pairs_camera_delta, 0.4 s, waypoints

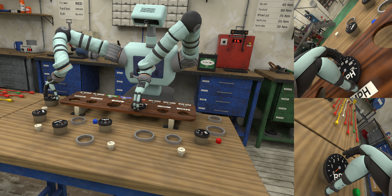R -514 -6 1052, -6 95 30, -86 -20 48, 81, tips 13 -10 103, 20 89 104, 5 90 105. L -42 35 939, -6 95 30, 18 -28 94, 67, tips 12 2 105, 20 -77 105, 5 -78 105. Base. Camera 390, 6 -95 -30

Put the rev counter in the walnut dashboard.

R: position x=+0 y=+1 z=-1 grip=-27 thumb thumb_x=+0 thumb_y=+17 thumb_z=+1 index index_x=+0 index_y=-12 index_z=+1 middle middle_x=+0 middle_y=-17 middle_z=+0 | L: position x=+0 y=+1 z=+0 rotation rx=+0.5 ry=+0.1 rz=+0.0 grip=+4 thumb thumb_x=+0 thumb_y=+2 thumb_z=+0 index index_x=+0 index_y=-3 index_z=+0 middle middle_x=+0 middle_y=-2 middle_z=+0 | base forward=+0 left=+0 turn_left=+0.0
